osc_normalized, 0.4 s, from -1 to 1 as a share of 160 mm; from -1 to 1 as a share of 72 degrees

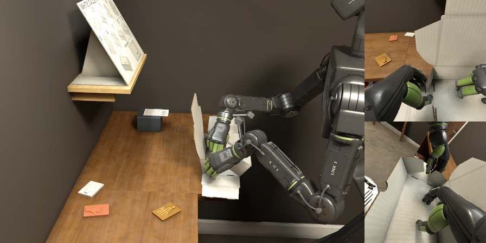R 446 -55 817, 1 1 -100, 11 99 1, 51, tips 15 14 124, 24 79 125, 6 80 125, -10 40 66, -22 39 59. L 429 88 847, 17 -52 -84, -86 -49 13, 31, tips 15 -24 124, 21 -70 126, 4 -70 126, -12 -70 122, -28 -72 110. Base. Camera 205 1295 1593, 26 -87 -42, -95 -30 3

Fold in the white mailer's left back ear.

[0.002, -0.001, -0.001, 0.000, 0.000, 0.000, -0.04, -0.003, 0.005, 0.007, -0.006, 0.000, -0.004, 0.004, -0.006, -0.001, 0.000, 0.000, 0.000, 0.000, 0.000, 0.000, 0.179, -0.297, -0.004, 0.074, 0.153, 0.040, 0.38, 0.000, 0.000, 0.000, 0.001, 0.007, 0.002, 0.000, 0.000, 0.000, 0.000, 0.000, 0.000, 0.000, 0.000, 0.000, 0.000, 0.000, 0.000]
